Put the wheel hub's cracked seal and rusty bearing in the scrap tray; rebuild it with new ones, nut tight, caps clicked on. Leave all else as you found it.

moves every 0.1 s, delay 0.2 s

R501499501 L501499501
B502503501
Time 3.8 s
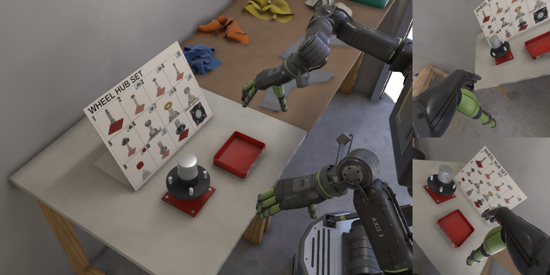C546 R542693471500600499403500523096t515488623i521606624m504606625r487607622l472604602e597660536 L546689378500600500597500477096t515512623i521394624m504394625r487393622l472396602e603688324

B507511502
B513522503
B519532505
B524541507
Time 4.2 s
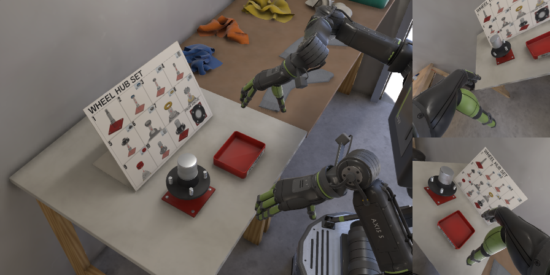C546 R539693468499600499403500523096t515488623i521606624m504606625r487607622l472604602e593660531 L543688375499600499597500477096t515512623i521394624m504394625r487393622l472396602e600688320

B529548508
B531552509
B532554509
L502498501 B532554509
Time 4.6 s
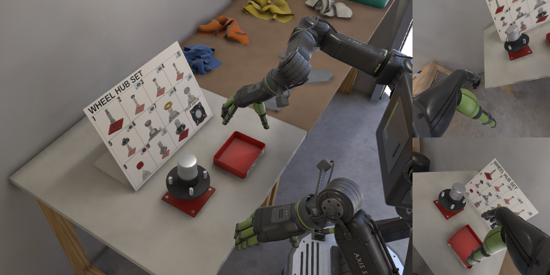C546 R521693447500600499402500520096t515488623i521606624m504606625r487607622l472604602e575660513 L528689354500600500598500480096t515512623i521394624m504394625r487393622l472396602e587688301

B531551509
B528547508
B524541507
B519532505
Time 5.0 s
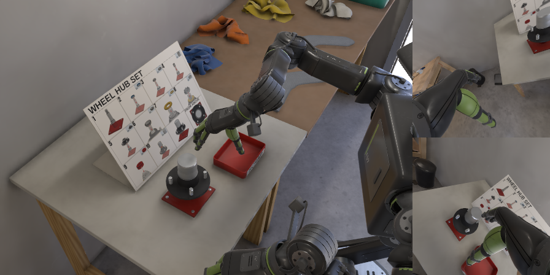C546 R503693424500600499402500518096t515488623i521606624m504606625r487607622l472604602e555660492 L512689331500600500598500482096t515512623i521394624m504394625r487393622l472396602e572688281

R503498502 B513522504
B507511502
hold
hold
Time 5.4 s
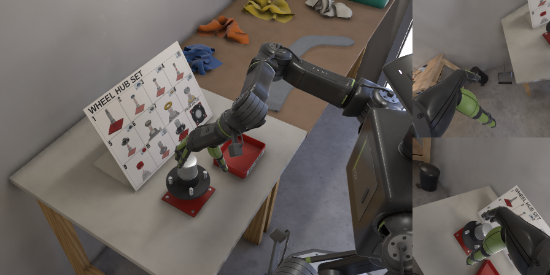C546 R495693413500600499401500516096t515488623i521606624m504606625r487607622l472604602e546660482 L505689320500600500599500483096t515512623i521394624m504394625r487393622l472396602e566688271

hold
hold
hold
hold
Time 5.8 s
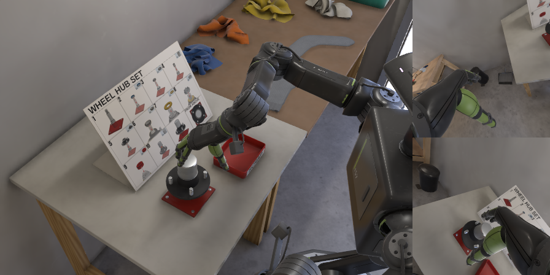C546 R495693414500600499401500516096t515488623i521606624m504606625r487607622l472604602e546660482 L505689321500600500599500483096t515512623i521394624m504394625r487393622l472396602e566688271

hold
hold
hold
R501499500r500498500
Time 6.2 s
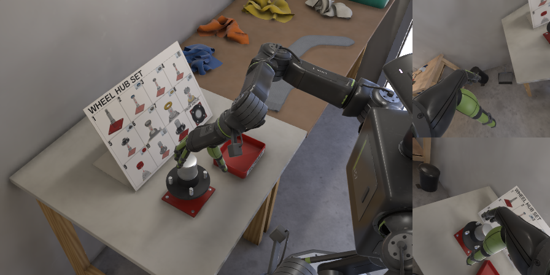C546 R495693414500600499401500516096t515488623i521606624m504606625r487607622l472604602e546660482 L505689321500600500599500483096t515512623i521394624m504394625r487393622l472396602e566688271

Ri501500500m501500500r500475500l501490505
Ri502500500m502500500r501445484l504460505 L501499500
Ri502500500r502441459l507438483
Rr502462446l506448457
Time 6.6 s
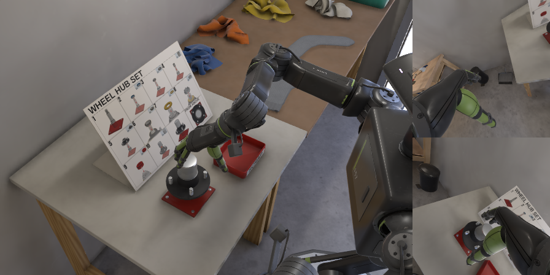C546 R495693414500600499401500516096t515488623i522605624m505606625r488578620l473590609e546660482 L505689321500600500599500483096t515512623i521394624m504394625r487393622l472396602e566688271

Rr501488462l503476456
Rr501499484l500498474
Rl500500493
R500499503500501500500t500506501i501491501m500493500r500500499l500501496
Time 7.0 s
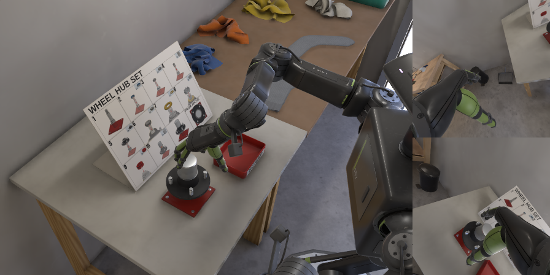C546 R495693414500600499401500516096t515488623i523606624m506606625r490540567l478538563e546660482 L505689321500600500599500483096t515512623i521394624m504394625r487393622l472396602e566688271

R496499512500505500500t500512501i501485501m500488500r500500499
R491499521500510500500t500513501i500486501m500488500
R488499528500514500500t500512500i500496500m500488500
R486499530500515500500t500505500i500496500m500495500l501500500
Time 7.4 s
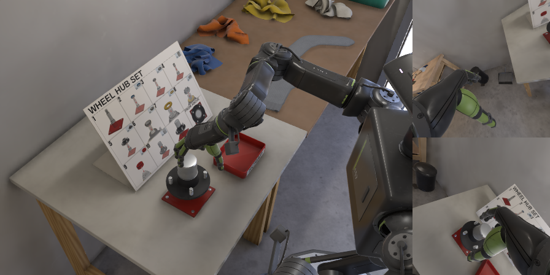C546 R493693418500600499403500524080t515499624i524592626m506596625r490540566l478539560e546660483 L505689321500600500599500483096t515512623i521394624m504394625r487393622l472396602e566688271

R487499528500513500500t500504500m500495500
R491499522501511500500t500506500
R496499513t500515500i499495500m500494499r500500497l500500498
Rt500505500i500497500m500497500r500500499l500500499
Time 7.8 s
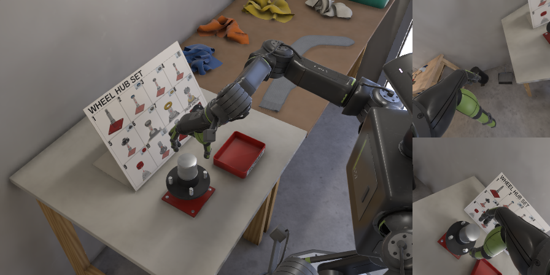C546 R487693430500600500410501543067t515506624i524588626m506588625r490540566l479539560e548660485 L505689321500600500599500483096t515512623i521394624m504394625r487393622l472396602e566688271

R501499501500500501500t500496500i500501500m501500500r500500501l500500501
Ri500502500l500500501
Ri500502500m500502500r500500501
hold
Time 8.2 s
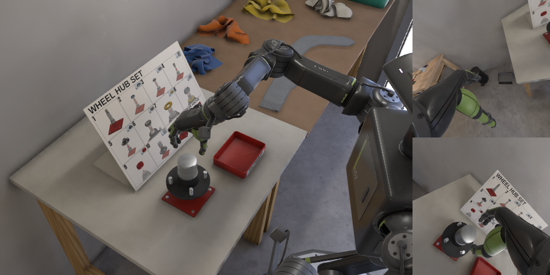C546 R487693431500600500410500544064t515508624i524587626m506586625r490540566l479539560e548660486 L505689321500600500599500483096t515512623i521394624m504394625r487393622l472396602e566688271

hold
R502498501
hold
hold
hold
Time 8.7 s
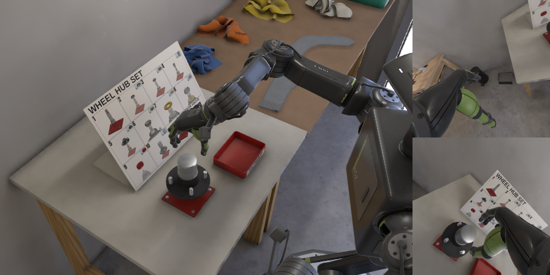C546 R487693431500600500410500544066t515507624i524587626m506587625r490540566l478539559e548660486 L505689321500600500599500483096t515512623i521394624m504394625r487393622l472396602e566688271

R500506500
R498514499
R497518498
R497519497
R498520498
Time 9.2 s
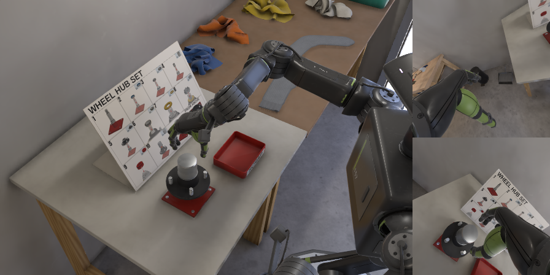C546 R486697430500600500410500544066t515507624i524587626m506587625r490540566l478539559e547662485 L505689321500600500599500483096t515512623i521394624m504394625r487393622l472396602e566688271

R499521499
R500519500500501500500
R501516501
R501509500
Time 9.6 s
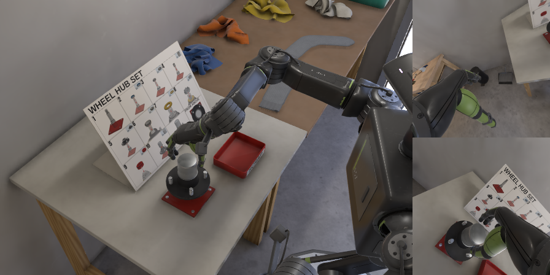C546 R485707429500600500410500544066t515507624i524587626m506587625r490540566l478539559e546667485 L505689321500600500599500483096t515512623i521394624m504394625r487393622l472396602e566688271

hold
hold
Rt500505500i500496500m500495500
hold
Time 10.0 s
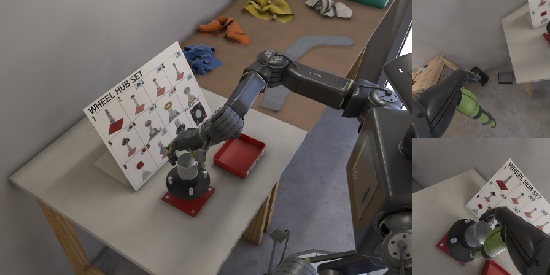C546 R485710429500600500410500545066t515507624i524587626m506587625r490540566l478539559e546668485 L505689321500600500599500483096t515512623i521394624m504394625r487393622l472396602e566688271

Rt500505500i500496500m500495500
Rt500504500i500496500m500495500
Rt500504500i500495500m500495500
Rt500499500i500495500m500495500
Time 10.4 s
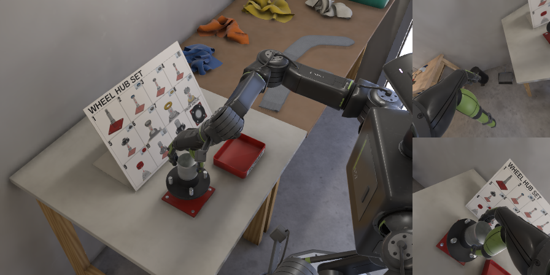C546 R485710429500600500410500545055t515512624i524582626m506581625r490540566l478539559e546668485 L505689321500600500599500483096t515512623i521394624m504394625r487393622l472396602e566688271

Rt500501500i500499500m500499500
Rt501520497i499492499m500492498r500500498l500500499
R502499501t503539490i499483497m500483495r500500497l501500497
Rt505550482i498475495m500476492r500500497
Ri498475494r500500497l501501497
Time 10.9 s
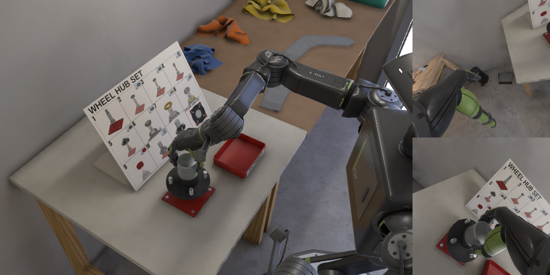C546 R485710429500600500410500544051t515514624i524580625m506579625r490540565l479539558e546668485 L505689321500600500599500483096t515512623i521394624m504394625r487393622l472396602e566688271

Rt505550481i497472493m499473491r500500497
Rr500500497l500500498
Rm499474491r500500497l500500498
hold
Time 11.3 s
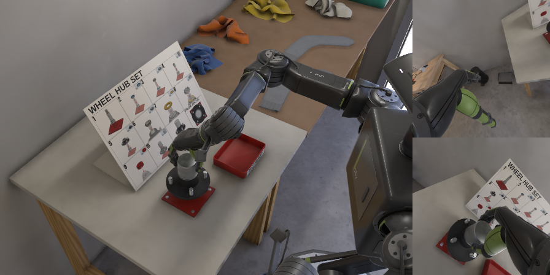C546 R485710429500600500410500545049t515515624i524579625m506578625r490540561l479540555e546668485 L505689321500600500599500483096t515512623i521394624m504394625r487393622l472396602e566688271

Rt505550480r500501497l500501498
R501496501
R501493501
R501490501r499501499l500501498
R501486501
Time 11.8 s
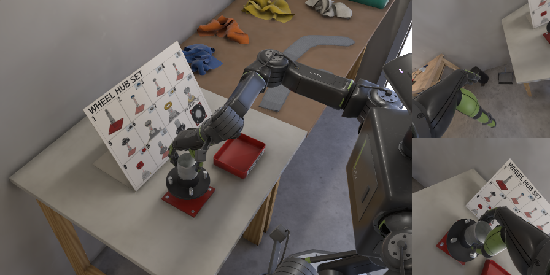C546 R485710429501600500410500544049t515515624i524579625m506578625r490541558l478541553e546668485 L505689321500600500599500483096t515512623i521394624m504394625r487393622l472396602e566688271

R502479501
R502476500r500501499
R501470501
R501468499500499500500
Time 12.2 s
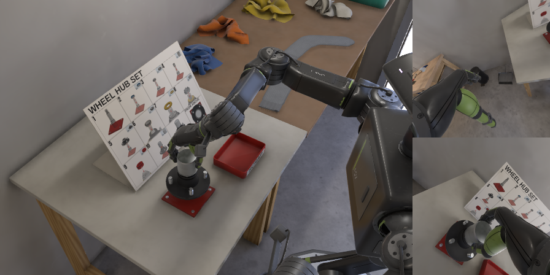C546 R485703429500600500410500545049t515515624i524579625m505578625r490542557l478542551e546664484 L505689321500600500599500483096t515512623i521394624m504394625r487393622l472396602e566688271

R503475491500498500500
R503488482500496500500
R503506470500494500500
R504520460500492500500
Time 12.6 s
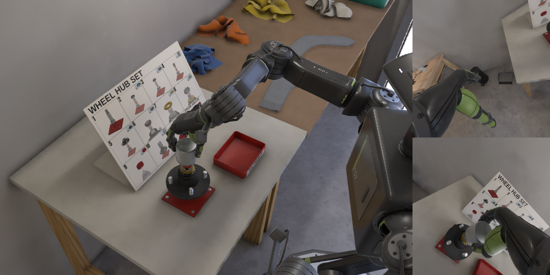C546 R485692426500600500410500543049t515515624i524579625m505578625r490542556l478542551e546658481 L505689321500600500599500483096t515512623i521394624m504394625r487393622l472396602e566688271

R505528455500491500500
R504529455500491500500e489518472
R505529456500492500500
R505528455499491500500
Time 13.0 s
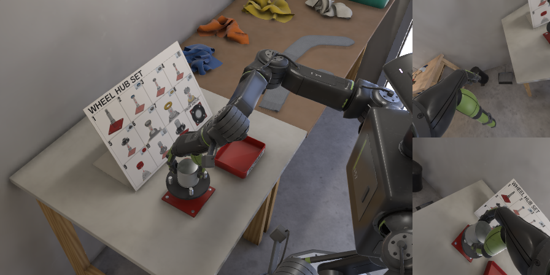C546 R486703406500600501405500530049t515515624i524579625m505578625r490542556l478542551e541663469 L505689321500600500599500483096t515512623i521394624m504394625r487393622l472396602e566688271

R504528455499491501500
R504529456499491501500
R505528456500492500500
R505528458500492500500
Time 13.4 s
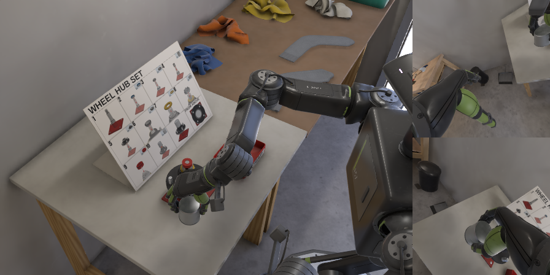C546 R487715388500600500402500518049t515515624i524579625m505578625r490542556l478542551e538670455 L505689321500600500599500483096t515512623i521394624m504394625r487393622l472396602e566688271

R504530465499493501500
R503530475499495501500
R502526488
R501521497500499500500
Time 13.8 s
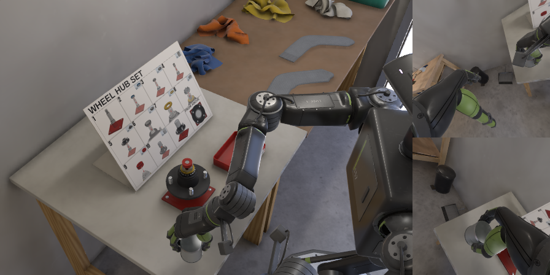C546 R489728371500600500400500507049t515515624i524579625m505578625r490542556l478542551e538677443 L505689321500600500599500483096t515512623i521394624m504394625r487393622l472396602e566688271

R501515501e501513498
R501511501
R501505501
R501501501
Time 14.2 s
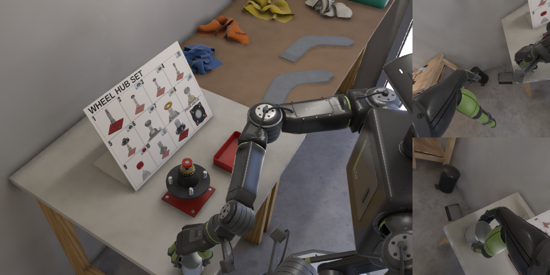C546 R489737369500600500400500506049t515515624i524579625m505578625r490542556l478542551e538682441 L505689321500600500599500483096t515512623i521394624m504394625r487393622l472396602e566688271

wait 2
Rt502527494i499486498m500486497
Rt501500500i500499500m500499500
Rt500498500i500502500m500502500
Rt500497500i500504500m500504500
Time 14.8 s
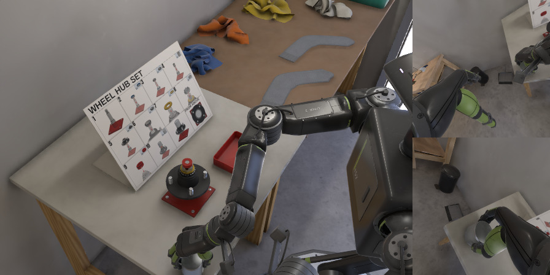C546 R488738369500600500400500506051t515513624i524580625m505579625r490542556l478542551e538682441 L505689321500600500599500483096t515512623i521394624m504394625r487393622l472396602e566688271

Rt500489499i500510500m500510500r500499502l500499501
Ri500512500m501512500r500497503l501497503
Rt500495500i500505500m501506500r500499506l500499504
Rt500501501i500498500m501499500r500499504l500499503
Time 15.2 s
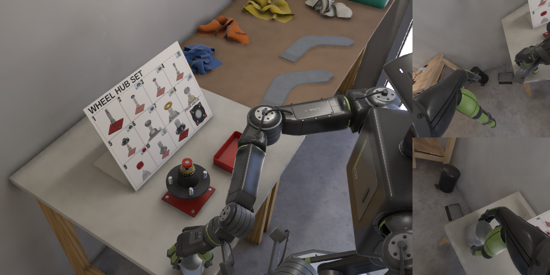C546 R489738369500600500400500506070t515504624i524589626m506588625r490541558l478540552e538682441 L505689321500600500599500483096t515512623i521394624m504394625r487393622l472396602e566688271

R501493503t500503501r500500503l500501504
R501484507499501500500t500503500r500500502l501499504
R500476517500503500500r500500502l501499504
R499472529500505500500r500500502
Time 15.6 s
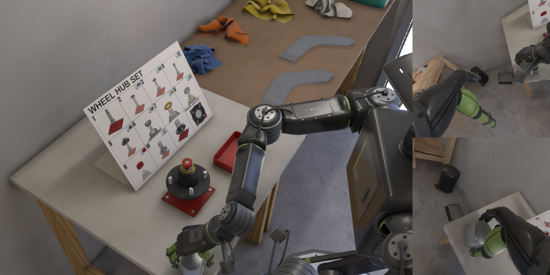C546 R489735370500600500400500506068t515505625i524588626m507588625r490540562l478540557e538681443 L505689321500600500599500483096t515512623i521394624m504394625r487393622l472396602e566688271

R498471538500507500500t500510500i500489500m500488500r500500503
R498472541500508500500t500512500
R498473541500508500500t500511500i500489500m500489500
R498474542500508500500t500508499i499497499m500497499r500501500
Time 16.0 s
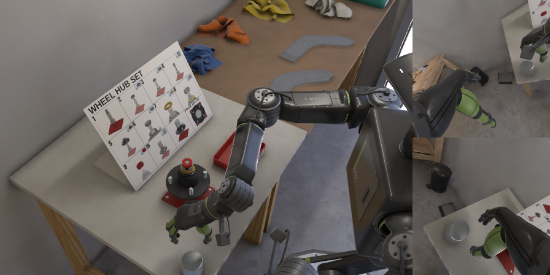C546 R488724385500600500401500516051t515513624i524579626m507579626r490540566l479539559e538674455 L505689321500600500599500483096t515512623i521394624m504394625r487393622l472396602e566688271

R498474542500508500500t500502500i500497500m500498500
R498474542501508500500t500507499i499494499m500495499r500500499
R498474541501508500500t501517496i499489498m499490497r500500497l500500498e507490525
R498474541500508500500t500499500i500501500m500501500r500500501l500500501
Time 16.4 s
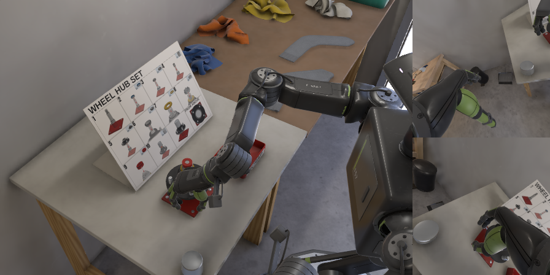C546 R486713403500600500404500528038t515520624i524574625m506574625r490540566l479539559e540668468 L505689321500600500599500483096t515512623i521394624m504394625r487393622l472396602e566688271

R499475541500508499500r500500501l500500501
R498475542500508499500
R498482537500507500500
R499493528500505500500
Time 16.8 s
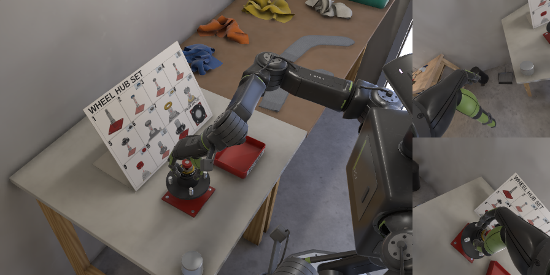C546 R485702421500600500408500540038t515521624i523574625m506574625r490540566l479539560e544663480 L505689321500600500599500483096t515512623i521394624m504394625r487393622l472396602e566688271

R500505517501503500500
R501514508
R501516502
R501514501
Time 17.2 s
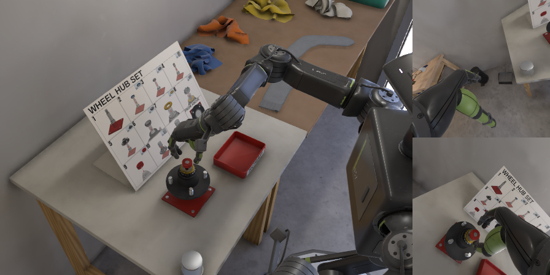C546 R485703429500600500410500544040t515520624i524574625m506574625r490540566l479539560e546664485 L505689321500600500599500483096t515512623i521394624m504394625r487393622l472396602e566688271

R501509501
R501504500
R501500500
hold
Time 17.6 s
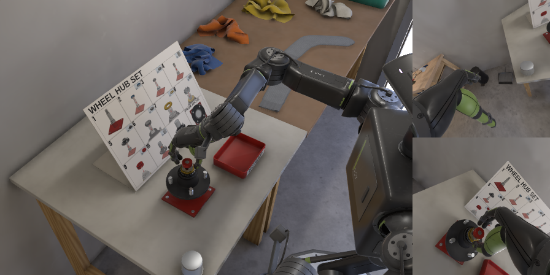C546 R485708429500600500410500544040t515520624i524574625m506574625r490540566l479539560e546666485 L505689321500600500599500483096t515512623i521394624m504394625r487393622l472396602e566688271

Rt500505500i500495500m500495500
hold
Rm500495500
Rt500503500i500495500m500495500
Rt500503500m500495500
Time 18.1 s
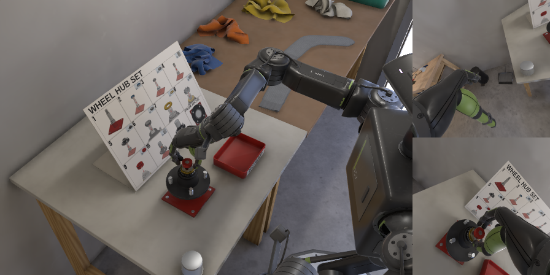C546 R485708429500600500410500544032t515524624i524570625m506570625r490540566l479539560e546666485 L505689321500600500599500483096t515512623i521394624m504394625r487393622l472396602e566688271

Rt500503500i500495500m500495500
Rt500499500i500495500m500495500
Rt500505499i500498499m500497499
Rt502518495i499492497m499492496r500500498l500501498
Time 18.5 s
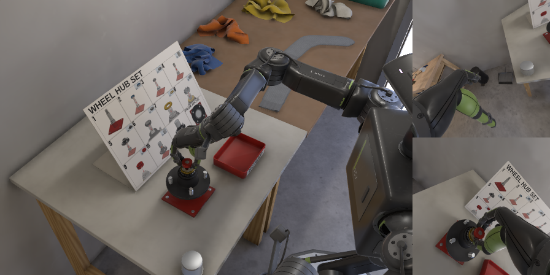C546 R485708429500600500410500544026t515524624i524565626m506565626r490540566l479539560e546666485 L505689321500600500599500483096t515512623i521394624m504394625r487393622l472396602e566688271

Rt503530490i498487496m499488494r500500497l501500497
Rt504532488i498485495m499486493l501501497
Rt504528490m500486494r500500497l501501497
Rt503521493i498489496m500488495r500500497
Rl500500498
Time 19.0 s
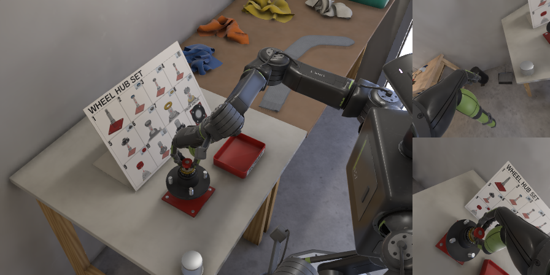C546 R485708429500600501410500544021t514529624i524564625m506564625r490540563l479540557e546666485 L505689321500600500599500483096t515512623i521394624m504394625r487393622l472396602e566688271

Ri498489497r500500497l500500498
Rl500500498
hold
Rr500501498l500501498
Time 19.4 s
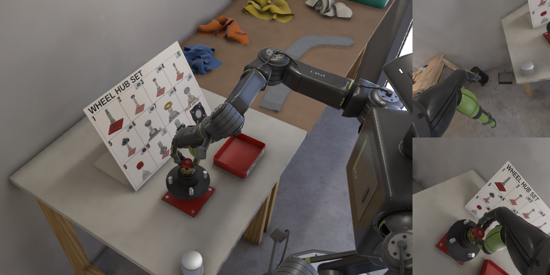C546 R485708429500600501410500544021t514528624i524564625m506564625r490540559l479540553e546666485 L505689321500600500599500483096t515512623i521394624m504394625r487393622l472396602e566688271

hold
R501499501499500500500
R501499501499500499500r499501499l500501499
R501499501499500498500
R501499501499500498500
R501499501499500498500t504521493r500501499
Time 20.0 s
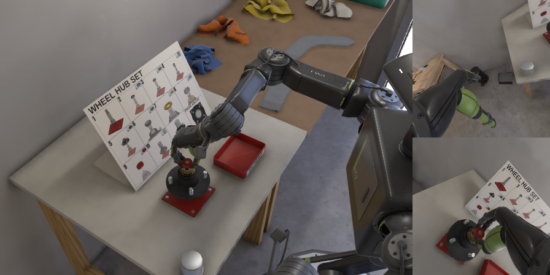C546 R485708429501600500410501544021t515528624i524564625m506564625r490542557l478542551e546666485 L505689321500600500599500483096t515512623i521394624m504394625r487393622l472396602e566688271

R501499501499500498500
R501498501498500497500
R501499501498500497500
R500499500498500497500
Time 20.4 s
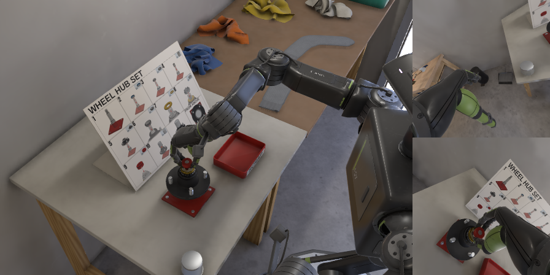C546 R485707429504600498410504544021t516528624i524564625m506564625r490542556l478542551e546666485 L505689321500600500599500483096t515512623i521394624m504394625r487393622l472396602e566688271

R501499500499500497500t502525491i497487495m500488495r500501500
R501498500499500497500t503528489i497485494m500486494
R501498500499500498500t503531488i497483494m500485493
R501498500499500499500
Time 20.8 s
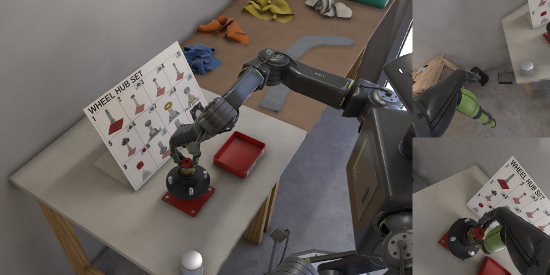C546 R485707429509600496411509544021t516528624i524564625m506564625r490543556l478542551e546666484 L505689321500600500599500483096t515512623i521394624m504394625r487393622l472396602e566688271

Ri497484494
hold
hold
R502498500501500503500t502526491i498487496m500487495
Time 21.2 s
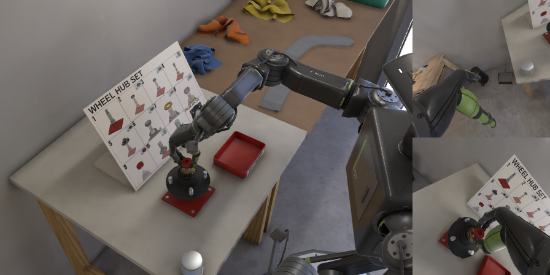C546 R484707430510599496411511544021t516528624i524564625m506564625r490543556l478542551e546666484 L505689321500600500599500483096t515512623i521394624m504394625r487393622l472396602e566688271

R503497499502500506500t501522493i498488497m500489496
R503497499502500507500t501519494i498490497m500491497
R502497500502499507500t501516495
R501496500502499504500t500515496
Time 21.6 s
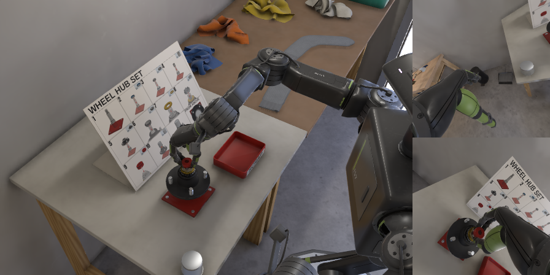C546 R485707429505600498411505545021t516529624i524565626m506565626r490543556l478542551e546666485 L505689321500600500599500483096t515512623i521394624m504394625r487393622l472396602e566688271

R501495500t500514496i499490497m500491496
R501493501t500512497i499492498m500493497
R501490501t500509497i499495498m500496498
R501484502m500497499
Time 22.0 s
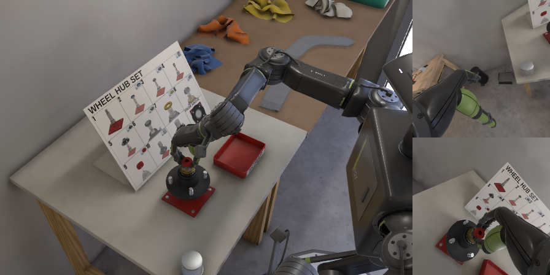C546 R485706429500600500410500544021t515528624i523564625m507563625r490543556l478542551e546665485 L505689321500600500599500483096t515512623i521394624m504394625r487393622l472396602e566688271

R502480500
R505485495500502500500i500495499
R508495489500503500500t501509498
R512512482500505501500
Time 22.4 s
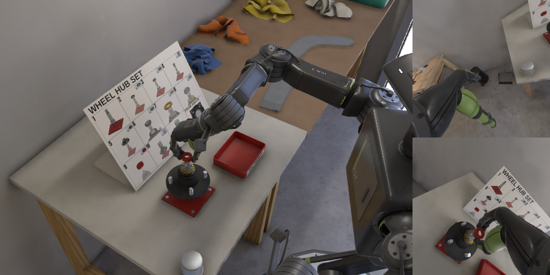C546 R485699429500600500410500544022t515527624i523565625m507564625r490543556l478542551e546661483 L505689321500600500599500483096t515512623i521394624m504394625r487393622l472396602e566688271

R515526476500506501500
R517534473500507500500e490508477
R517536472500507500500e490509474
R517536472500507500500e491508473
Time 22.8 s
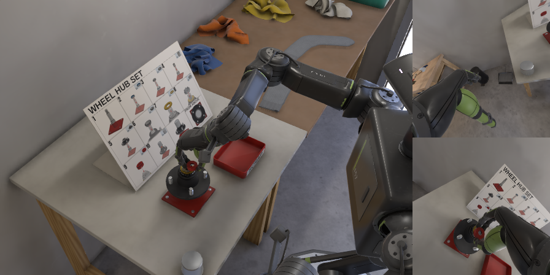C546 R491709418500600500415500552022t515527624i524565625m507564625r490543556l478542551e543664476 L505689321500600500599500483096t515512623i521394624m504394625r487393622l472396602e566688271

R517537473500507500500e492506471
R517536474500507500500e493510471
R516536475500506500500
R513533479500505500500
